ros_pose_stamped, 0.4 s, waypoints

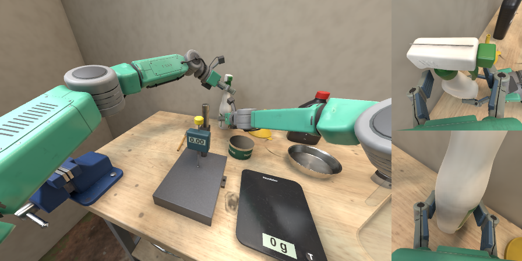R 793 92 956, 80 44 -41, 48 -88 0, 57. L 795 97 1104, 52 -67 -53, -79 -61 0, 84. Base. Camera 132 31 1262, 81 28 -51, 32 -95 0
right_pose: {position: {x: 0.7929, y: 0.0918, z: 0.9563}, orientation: {x: -0.814, y: -0.206, z: -0.526, w: 0.134}}
right_gripper: {position: 0.0575}
left_pose: {position: {x: 0.7948, y: 0.0975, z: 1.1041}, orientation: {x: 0.786, y: -0.386, z: 0.435, w: 0.213}}
left_gripper: {position: 0.0839}
base: {forward: 0.0000, left: 0.0000, turn_left: 0.000}

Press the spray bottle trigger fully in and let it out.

right_pose: {position: {x: 0.7931, y: 0.0915, z: 0.9562}, orientation: {x: -0.814, y: -0.207, z: -0.525, w: 0.134}}
right_gripper: {position: 0.0977}
left_pose: {position: {x: 0.7761, y: 0.1210, z: 1.1230}, orientation: {x: 0.785, y: -0.386, z: 0.435, w: 0.213}}
base: {forward: -0.0001, left: 0.0002, turn_left: 0.000}
